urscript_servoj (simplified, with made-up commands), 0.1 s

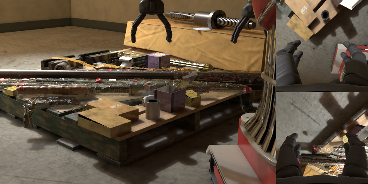R joints 100 14 -83 92 70 -93 -13, 582 15 326, 0 0 -100, 0 100 0, 126, tips 18 -74 147, 18 74 147, -18 74 147, -18 -74 147. L joints -11 79 30 129 -103 87 -54, 422 439 355, -1 0 -100, 4 -100 0, 117, tips 18 67 147, 18 -66 147, -18 -66 147, -18 66 147. Torso joints 39. Camera -1084 509 575, 96 -1 -27, -1 -100 0
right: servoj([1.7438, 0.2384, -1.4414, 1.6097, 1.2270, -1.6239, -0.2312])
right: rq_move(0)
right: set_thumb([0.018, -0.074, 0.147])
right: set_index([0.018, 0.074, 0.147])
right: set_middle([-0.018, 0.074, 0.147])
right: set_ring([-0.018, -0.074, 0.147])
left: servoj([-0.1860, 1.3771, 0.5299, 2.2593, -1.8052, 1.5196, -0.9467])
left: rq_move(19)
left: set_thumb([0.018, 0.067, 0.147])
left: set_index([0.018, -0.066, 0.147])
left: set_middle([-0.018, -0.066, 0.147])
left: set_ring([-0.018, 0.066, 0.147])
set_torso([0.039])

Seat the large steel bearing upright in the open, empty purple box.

left: servoj([-0.1895, 1.5308, 0.3553, 2.1843, -1.8125, 1.2907, -0.8314])
left: rq_move(54)
left: set_thumb([0.018, 0.058, 0.147])
left: set_index([0.018, -0.056, 0.147])
left: set_middle([-0.018, -0.056, 0.147])
left: set_ring([-0.018, 0.056, 0.147])
